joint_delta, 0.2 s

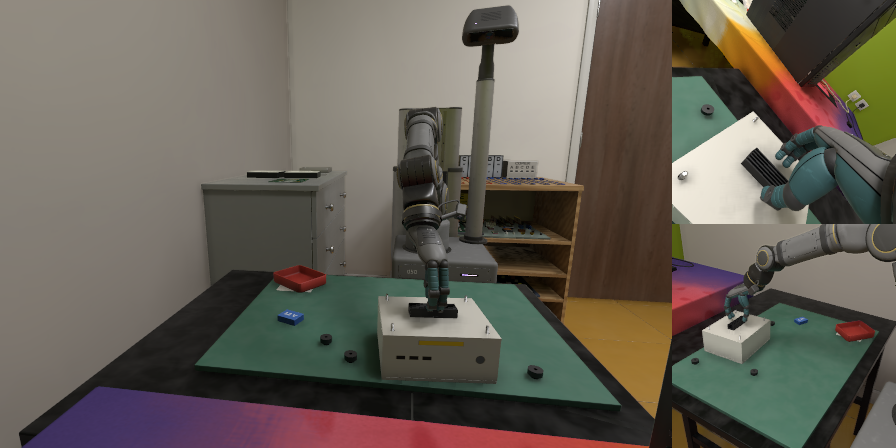R joints 13 33 9 82 7 30 -19, 624 -20 773, -1 0 -100, 99 14 -1, 35, tips 13 16 105, 20 63 106, 5 63 105. Torso joints 337. Base. Camera 1182 -65 1010, -96 -19 -21, -20 98 0

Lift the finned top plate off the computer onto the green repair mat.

R502509503507502485495501t500500500i500500500m500500500 B500500500
